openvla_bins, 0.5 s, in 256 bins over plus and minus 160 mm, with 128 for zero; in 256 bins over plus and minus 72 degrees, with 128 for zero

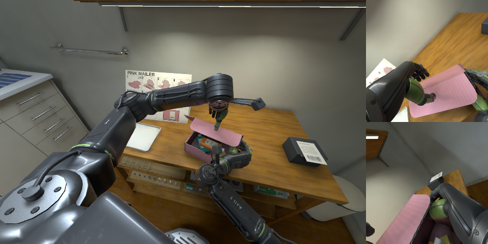R 241 87 547, 33 -49 80, 94 17 -29, 0, tips 23 44 122, 17 56 125, 4 56 123, -12 54 121, -27 54 108. L 145 1 527, -1 73 68, -38 63 -68, 50, tips 15 -15 125, 21 -79 125, 4 -79 125, -13 -79 122, -28 -82 109. Base. Head 30 43. Camera 1374, 0 -73 -68

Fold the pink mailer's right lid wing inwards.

128 128 128 128 128 128 0 128 128 128 128 126 127 128 128 128 128 128 128 128 128 128 128 128 128 128 128 128 133 128 128 128 128 128 128 128 128 128 128 128 128 128 128 128 128 128 128 128 128
